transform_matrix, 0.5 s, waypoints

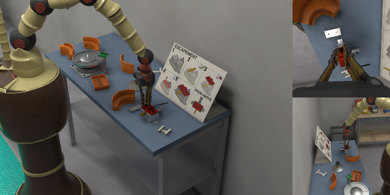R 539 -328 85, -2 1 -100, 99 -10 -2, 15. Base. Camera -356 -1879 1380, 41 71 -58, 86 -51 -1
matrix: 0.102 0.995 -0.015 0.539 0.995 -0.102 0.009 -0.328 0.008 -0.016 -1.000 0.085; gripper: 0.015
base: 0.000 0.000 0.000

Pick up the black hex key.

matrix: -0.209 0.977 -0.038 0.546 0.978 0.209 0.009 -0.339 0.017 -0.035 -0.999 0.124; gripper: 0.018
